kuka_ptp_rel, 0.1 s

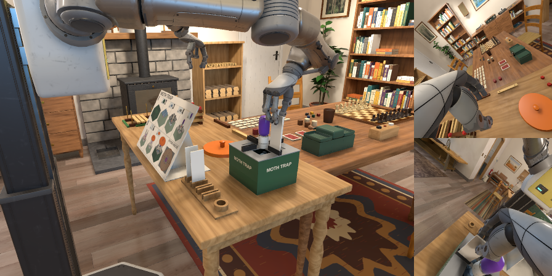R joints 80 36 -93 50 -65 109 19, 612 -203 245, -7 -1 -100, -99 -14 7, 11, tips 16 37 135, 26 64 136, 7 63 135, -11 44 68. L joints 80 84 -73 122 -116 74 -103, 555 298 382, 0 0 -100, -97 -26 0, 47, tips 13 -19 134, 25 -82 135, 6 -82 135, -11 -44 71. Torso joints 845. Base. Camera 53 -857 487, 40 85 -34, 90 -43 -2

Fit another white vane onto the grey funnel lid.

R: PTP_REL {A1 1.04, A2 0.29, A3 -1.92, A4 0.53, A5 1.69, A6 -0.62, A7 -0.14}
R: GRIP(11.5)
L: GRIP(47.2)
